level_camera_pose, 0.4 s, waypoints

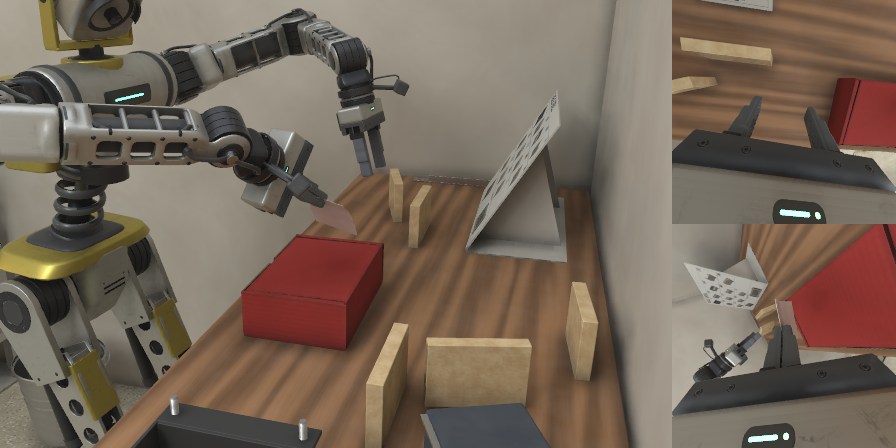R -28 313 975, 54 58 61, -38 81 -44, 0. L 72 343 1273, 24 97 -10, -40 0 -92, 60. Base. Camera 515, 0 34 94, 100 0 0
R493578494554558561462581456000 L518586568524597490460500408060 B500500500

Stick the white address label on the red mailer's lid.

R490578502548558566466581453000
